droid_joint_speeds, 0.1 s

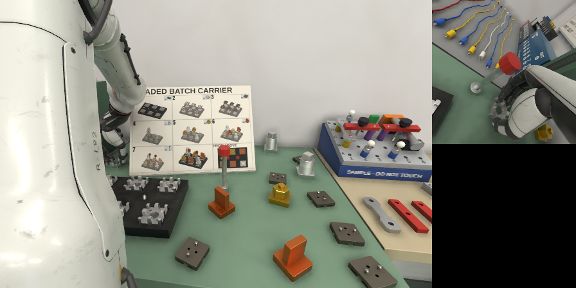R joints -23 22 96 29 47 -100, 612 344 845, 17 -3 -98, 16 99 0, 42, tips 22 34 176, 33 97 178, 9 98 178, -14 57 88, -30 57 79. Torso joints 361. Base. Camera 18 -115 1180, 91 13 -40, 14 -99 -1

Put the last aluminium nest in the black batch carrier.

[0.00, -0.09, -0.08, -0.17, 0.15, 0.12, 0.80, 0.000, 0.000, 0.000, 0.000, 0.000, 0.000, 0.000, 0.000, 0.000, 0.001, 0.011, -0.014, -0.008, 0.005, -0.013, 0.000, 0.000, 0.000, 0.00]
